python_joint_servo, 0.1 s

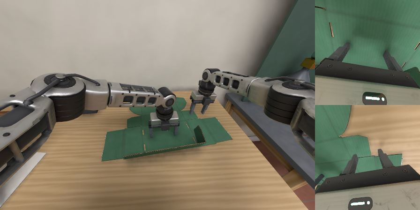R joints 84 23 -101 39 103 -77 7, 602 -239 35, -2 10 -99, 14 -98 -10, 60. L joints 88 -2 -112 65 98 -69 69, 477 -46 15, 1 0 -100, 6 -100 0, 100. Torso joints 364. Base. Camera 126 -3 469, 78 -3 -62, -4 -100 0
right.servo_j([1.464, 0.393, -1.762, 0.675, 1.797, -1.343, 0.114])
right.gripper.move(0.060)
left.servo_j([1.544, -0.037, -1.958, 1.130, 1.711, -1.208, 1.213])
left.gripper.move(0.100)
torso.move(0.364)
base.move(0.000, 0.000, 0.000)

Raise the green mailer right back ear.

right.servo_j([1.476, 0.456, -1.762, 0.764, 1.787, -1.339, 0.139])
right.gripper.move(0.070)
left.servo_j([1.544, -0.023, -1.954, 1.122, 1.719, -1.217, 1.223])
